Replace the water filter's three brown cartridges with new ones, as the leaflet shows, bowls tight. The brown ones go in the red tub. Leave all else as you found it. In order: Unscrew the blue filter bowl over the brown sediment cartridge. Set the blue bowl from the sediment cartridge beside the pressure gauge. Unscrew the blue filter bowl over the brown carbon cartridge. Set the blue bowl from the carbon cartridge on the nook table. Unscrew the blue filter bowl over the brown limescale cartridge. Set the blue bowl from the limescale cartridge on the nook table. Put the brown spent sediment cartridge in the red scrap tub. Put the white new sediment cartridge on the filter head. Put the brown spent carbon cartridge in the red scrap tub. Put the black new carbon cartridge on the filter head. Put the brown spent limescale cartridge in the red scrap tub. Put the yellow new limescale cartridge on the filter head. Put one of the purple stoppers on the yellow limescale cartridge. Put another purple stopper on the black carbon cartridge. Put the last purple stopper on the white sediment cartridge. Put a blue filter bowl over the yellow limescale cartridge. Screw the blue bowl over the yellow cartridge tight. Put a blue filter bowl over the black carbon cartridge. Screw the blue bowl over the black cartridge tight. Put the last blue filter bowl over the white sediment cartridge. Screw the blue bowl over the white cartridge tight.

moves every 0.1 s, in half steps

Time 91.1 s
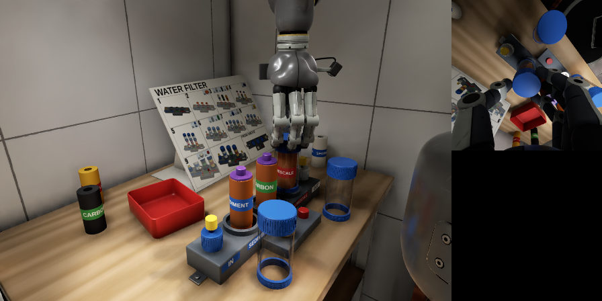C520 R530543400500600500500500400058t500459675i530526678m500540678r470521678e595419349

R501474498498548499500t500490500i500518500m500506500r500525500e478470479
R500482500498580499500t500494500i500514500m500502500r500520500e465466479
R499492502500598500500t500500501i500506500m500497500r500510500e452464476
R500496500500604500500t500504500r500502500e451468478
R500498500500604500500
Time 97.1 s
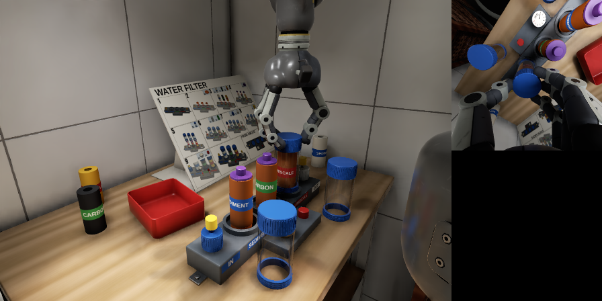C520 R531543401500600500400500491051t500462675i530522678m500537678r470519677e580410344

R500498497500396500500
R500498497500396500500
R500498497501398498500
R500498497501398498500e529516511
R500498497500398500500
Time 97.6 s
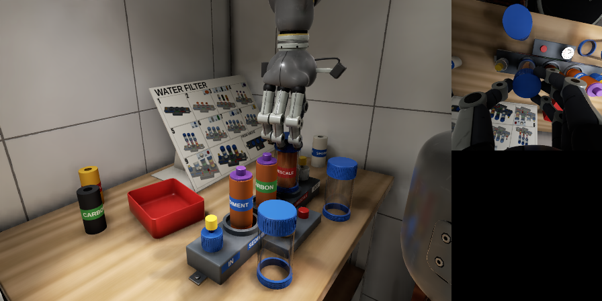C520 R530543401500600500454500411051t500462675i530521678m500536678r470519677e588414347

R500498497500402500500t500527491i500485495m500484496r500487495e538526513
R500498497500434500500t500512497i500494498m500493499r500495498e534524512
R501498498500472500500t500499500i500501500m500501500r500501500
Rt500498500i500502500m500502500r500502500
Rt500498500i500503500m500503500r500503500
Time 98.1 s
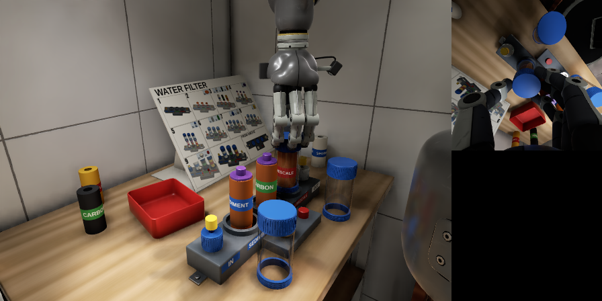C520 R530543400500600500503500400055t500460675i530523678m500538678r470521677e594418349

R501490498500510500500t500497500i500504500m500504500r500504500
R501478498500522500500t500491500i500517500m500508500r500518500
R500478500500552500500t500490500i500519499m500505500r500522500e479472478
R500486500500584500500t500495500i500514499m500501500r500516500e462468477
R497492500500600500500t500501500i500506500m500498500e464472481
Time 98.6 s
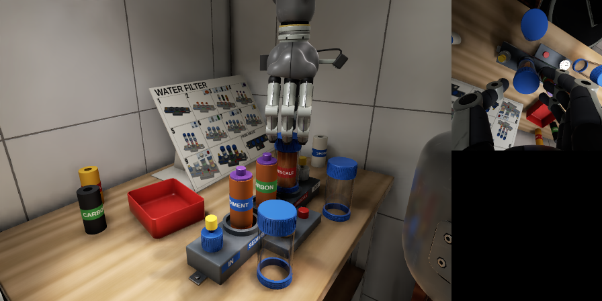C520 R530539400500600500464500407070t500451675i530541678m500544678r470541678e590413345

R500496500500602500500t500505500e472480487
R502498501500602500500
R500500500500604500500
R500500500500604500500
R501500498500602500500
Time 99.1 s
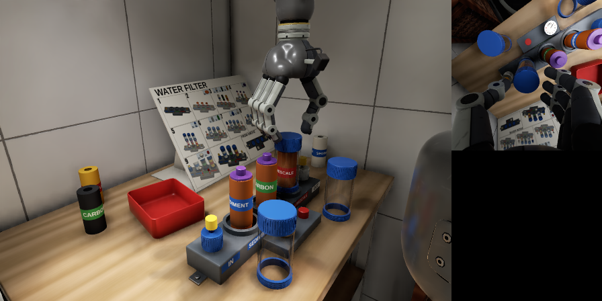C520 R530538400500600500402500480064t500455675i530542678m500543678r470542678e581408341

R500500500500602500500
R500500500500606500500e475490490
R500498500500608500500
R501500498500608500500
R500500500500606500500
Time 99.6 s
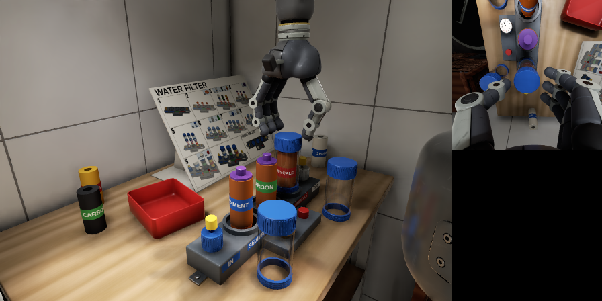C520 R531538400500600500433500574064t500456675i530542678m500543678r470542678e573405338

R498500499500606500500
R500500500500608500500
R500498500500608500500e476494491
R500498500500608500500
R503500500500608500500
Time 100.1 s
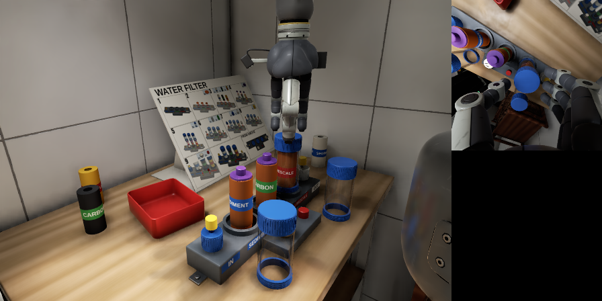C520 R530538400500600500530500595064t500456675i530542678m500543678r470542678e565403335

R500500500500608500500
R498500499500608500500
R500500500500606500500
R500500500501606498500
R500502500501608498500e475500492
